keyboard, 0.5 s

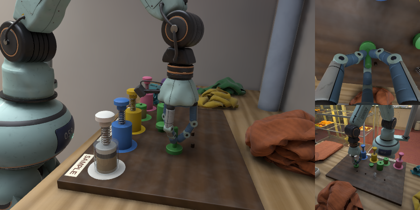R 55 235 476, 0 100 1, 48 -1 88, 5, tips 0 -10 146, 10 6 146, -9 5 146. Base. Camera 297, 1 31 95, 100 -4 0

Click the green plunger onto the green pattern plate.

> a11 r54 w25 z26 thumb 0 2 -1 index -2 -1 -3 middle 3 -1 -4
